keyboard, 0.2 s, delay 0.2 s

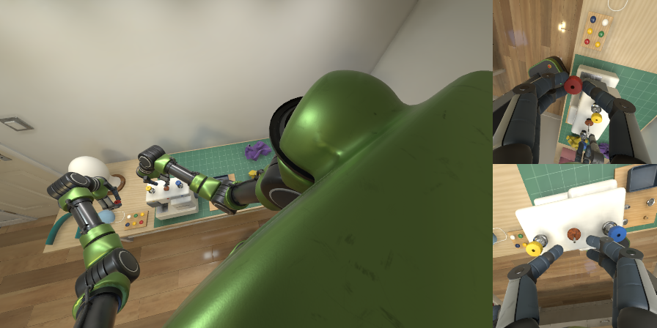R -433 764 358, 3 100 0, 99 -3 12, 34, tips 0 -26 145, 12 25 146, -12 25 146. L -598 743 251, 7 98 -18, -30 19 93, 18, tips 0 18 145, 12 -18 146, -12 -17 146. Base. Camera 1832, 0 85 53, 100 0 0

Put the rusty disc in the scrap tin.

R> x1 L> x16
